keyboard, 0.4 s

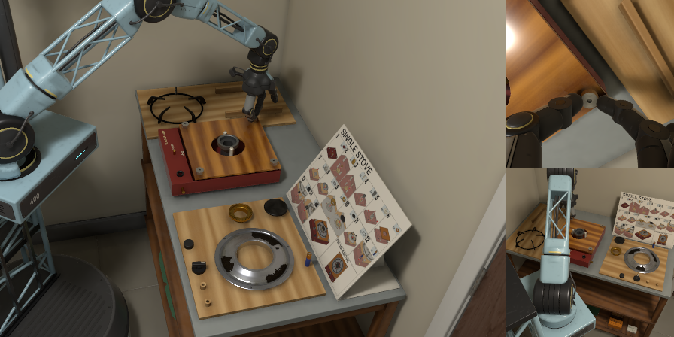R 95 1142 1610, -1 100 0, 43 1 90, 16, tips 0 -21 175, 30 113 166, 0 19 178, -30 113 166. Base. Camera 1247, 5 65 75, 100 -8 0

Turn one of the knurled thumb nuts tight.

> d1 e41 x16 index 0 -1 1
